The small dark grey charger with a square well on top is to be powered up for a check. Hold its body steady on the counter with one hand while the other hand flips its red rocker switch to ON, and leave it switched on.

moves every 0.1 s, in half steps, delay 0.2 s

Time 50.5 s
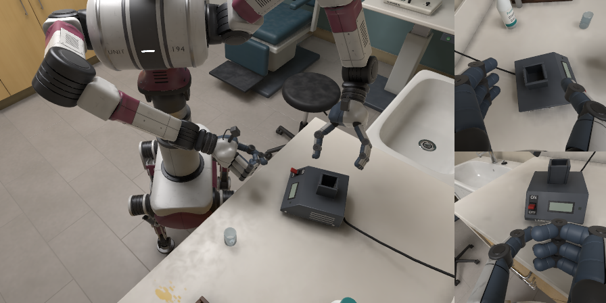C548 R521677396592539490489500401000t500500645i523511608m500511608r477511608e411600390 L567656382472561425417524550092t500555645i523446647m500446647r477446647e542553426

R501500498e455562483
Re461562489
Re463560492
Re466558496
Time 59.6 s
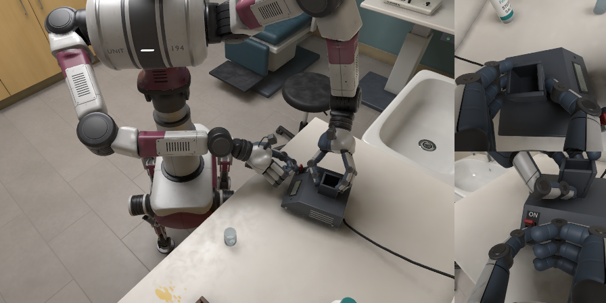C548 R544682394591540491490500401000t500502644i523511608m500511608r477511608e412650399 L563674374476558422418531549045t500529643i523468647m500466648r477473647e550566419

R478486507t500498501 L500480500t500501500i500497500m500497500r500497500
R469476504t500496502 L503466504t500502500i500495500m500496500r500496500
R458470503t500495502 L507454508t500503500i500495500m500495500r500494500e479466514
R453470496 L515442515t500515501i500489500m500489499r500485500e476460519
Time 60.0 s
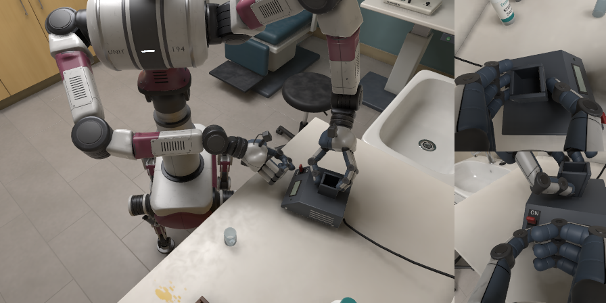C548 R539679396591539490489500401000t500504643i523511608m500511608r477511608e407651397 L564670374476558422418531548051t500532643i523466647m500463648r477470647e548562421

R449472489 L523436521t500526501i500482500m500483499r500478500e477458527
R448474487 L528436528t500522501i500484499r500481500e484462530
R450478483 L533440533t500513500m500492499e489468530
R459482483 L534448534t500504500e492474528
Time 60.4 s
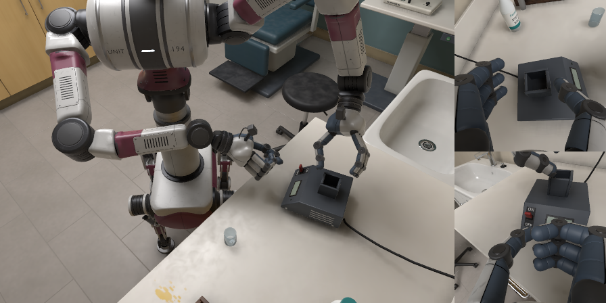C548 R529673394591539490489500401000t500500645i523511608m500511608r477511608e396648393 L568656379476558422418531548086t500552645i523450648m500448648r477450647e543554426

R467488485 L532456530e497482523
R476492490 L525470522e500488518
R485494494 L517482515e502494510
R493498496 L510492507
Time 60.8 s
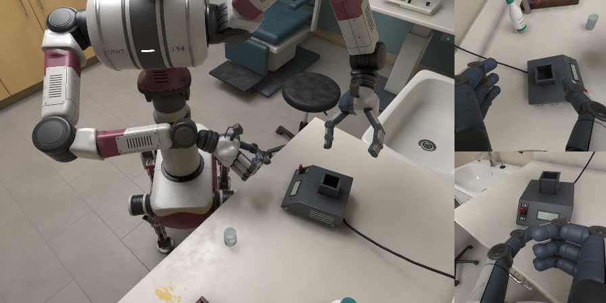C548 R521669391591539490489500401000t500500645i523511608m500511608r477511608e388644391 L575646386476558422418531548092t500556645i523446647m500446647r477446647e542549432

hold
hold
hold
hold
hold
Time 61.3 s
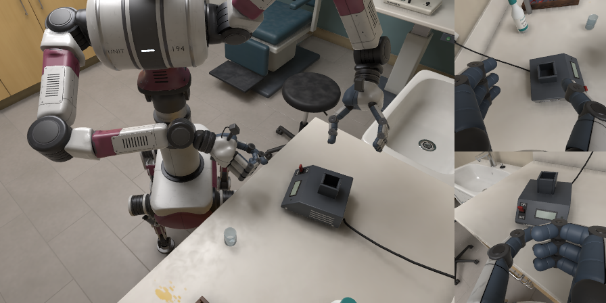C548 R520669391591539490490500401000t500500645i523511608m500511608r477511608e388644390 L576646386476558422418531548092t500556645i523446647m500446647r477446647e542549432

hold
R499500502
hold
hold
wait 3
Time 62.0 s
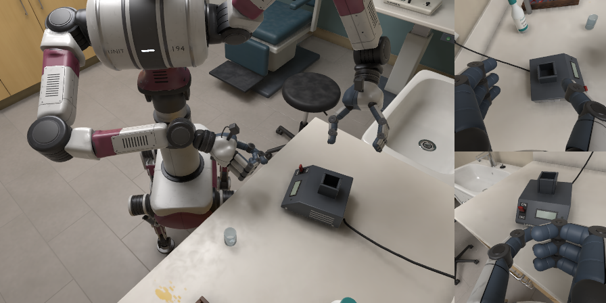C548 R520669391591539490490500401000t500500645i523511608m500511608r477511608e387644390 L576646386476558422418531548092t500556645i523446647m500446647r477446647e542549432

hold
hold
hold
hold
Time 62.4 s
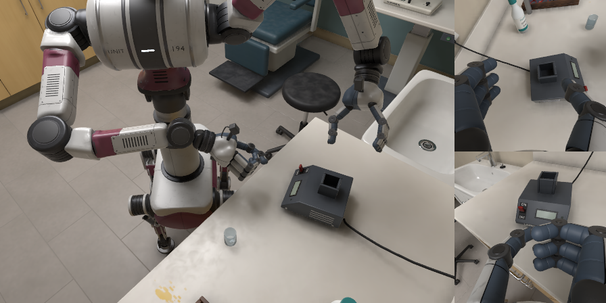C548 R520669391591539490490500401000t500500645i523511608m500511608r477511608e387644390 L576646386476558422418531548092t500556645i523446647m500446647r477446647e542549432

hold
hold
hold
hold
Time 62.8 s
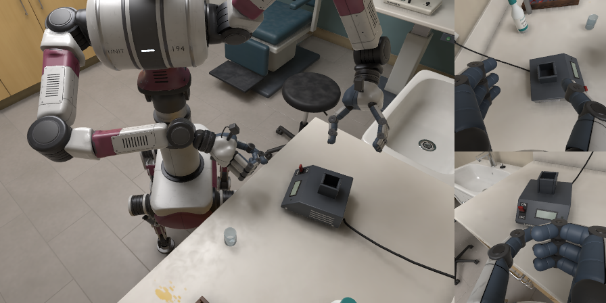C548 R520669391591539490490500401000t500500645i523511608m500511608r477511608e387644390 L576646386476558422418531548092t500556645i523446647m500446647r477446647e542549432

done
